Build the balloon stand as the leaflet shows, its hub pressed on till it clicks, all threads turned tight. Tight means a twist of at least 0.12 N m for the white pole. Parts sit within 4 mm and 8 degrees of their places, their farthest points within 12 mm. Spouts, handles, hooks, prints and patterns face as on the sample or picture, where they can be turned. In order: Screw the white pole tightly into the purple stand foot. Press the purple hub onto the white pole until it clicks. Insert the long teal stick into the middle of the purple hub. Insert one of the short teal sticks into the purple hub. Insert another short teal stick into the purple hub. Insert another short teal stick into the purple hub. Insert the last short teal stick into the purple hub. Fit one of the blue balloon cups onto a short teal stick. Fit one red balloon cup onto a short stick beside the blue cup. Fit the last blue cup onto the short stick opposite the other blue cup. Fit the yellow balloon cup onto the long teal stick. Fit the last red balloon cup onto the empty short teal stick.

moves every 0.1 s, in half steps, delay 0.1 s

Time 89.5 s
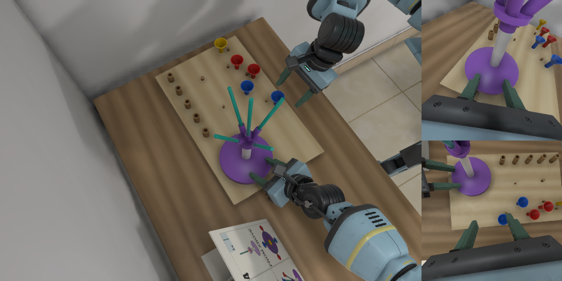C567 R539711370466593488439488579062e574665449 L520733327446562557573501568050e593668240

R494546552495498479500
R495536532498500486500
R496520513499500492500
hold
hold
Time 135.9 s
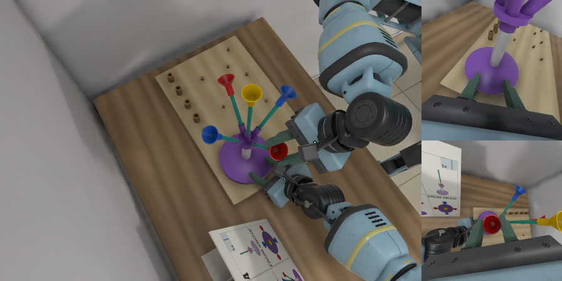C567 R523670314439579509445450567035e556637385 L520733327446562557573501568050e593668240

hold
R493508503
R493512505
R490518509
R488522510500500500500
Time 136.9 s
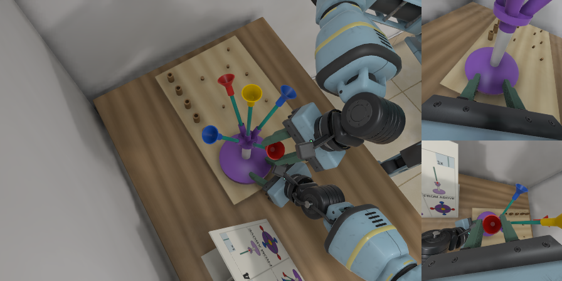C567 R521673315438578507445450567037e555639388 L520733327446561557573501568050e593668240

hold
R491512505
R496506501503500496525
R496504501
hold
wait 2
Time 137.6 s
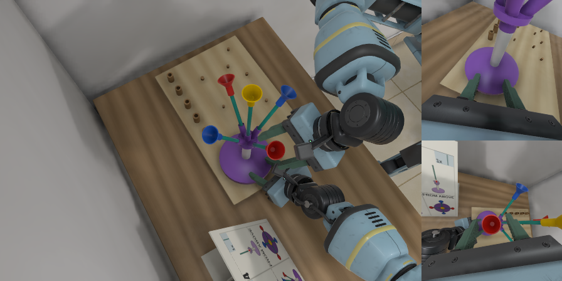C567 R521674316439579508445450567062e555639388 L520733327446562557573501568050e593668240

hold
R509486497 L507510495
R523468496 L514488486
R537444494e519462493 L532464467
R548426492 L549444449
R550420494 L561450439
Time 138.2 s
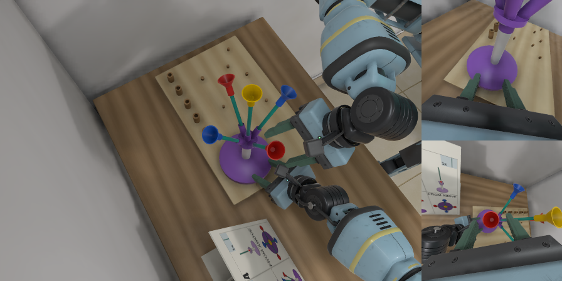C567 R526667315439579508444450567062e558634387 L523730323447564556573501569050e595663236

R541428495 L561464439
R529442495 L547474451
R521462497 L532484465e530480466
R512482500 L517492483e517486483
Le505494497
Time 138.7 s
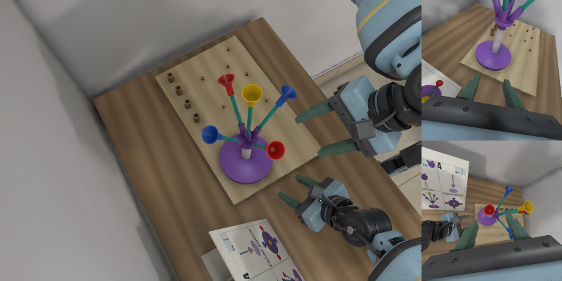C567 R536649313439579508445450567062e564625383 L537720309447564556573501569050e606656220

hold
hold
hold
hold
R500500500
R502500500
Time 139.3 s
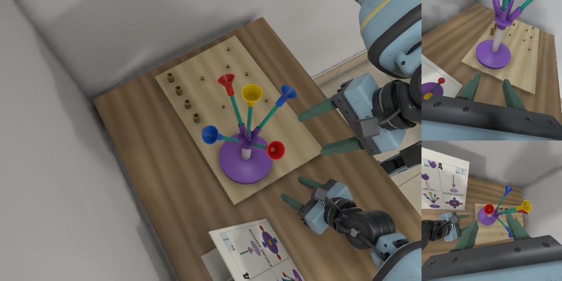C567 R537648313439579508445450567062e564625383 L537720308447564556573501568050e607655219

hold
hold
hold
hold
hold
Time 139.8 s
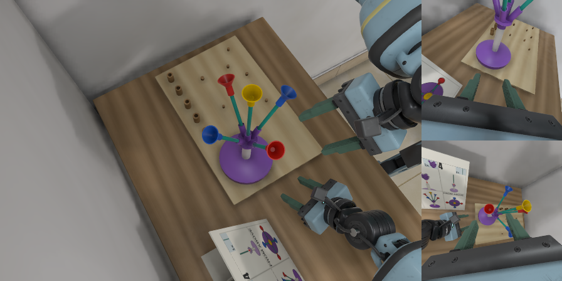C567 R537648313439579508445450567062e564625383 L537720308447564556573501568050e607655219

hold
hold
hold
hold
hold
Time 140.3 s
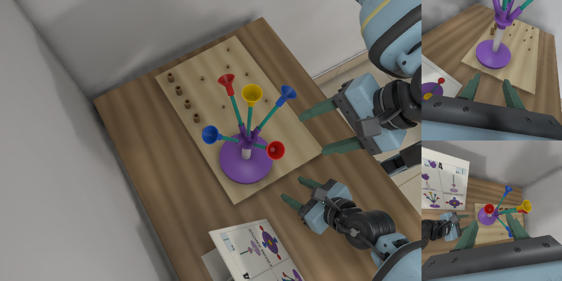C567 R537648313439579508445450567062e564625383 L537720308447564556573501568050e607655219

done
